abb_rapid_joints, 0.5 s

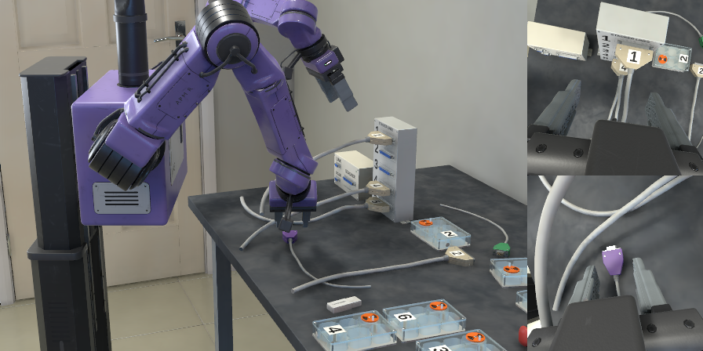R joints 144 9 28 128 62 -22 -123, 368 13 58, -1 64 -77, 100 3 0, 45. L joints 145 44 65 117 68 104 -126, 477 175 282, 46 18 -87, 35 -94 0, 84. Torso joints 662. Base. Camera 367 -1638 690, -3 95 -31, 100 3 -1
T_ROB_R: MoveAbsJ [143.7,9.0,27.5,127.6,61.9,-21.9,-123.3], vmax, fine, tool0;
T_ROB_R: g_MoveTo 44.7;
T_ROB_L: MoveAbsJ [144.6,44.1,64.8,117.2,67.8,103.6,-126.5], vmax, fine, tool0;
T_ROB_L: g_MoveTo 83.8;
Set_torso [662.1];
Set_base [0.0,0.0,0.0];

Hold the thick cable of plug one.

T_ROB_R: MoveAbsJ [157.6,6.4,22.3,126.0,58.5,-38.4,-105.6], vmax, fine, tool0;
T_ROB_L: MoveAbsJ [144.5,44.2,64.7,117.3,67.8,103.5,-126.4], vmax, fine, tool0;
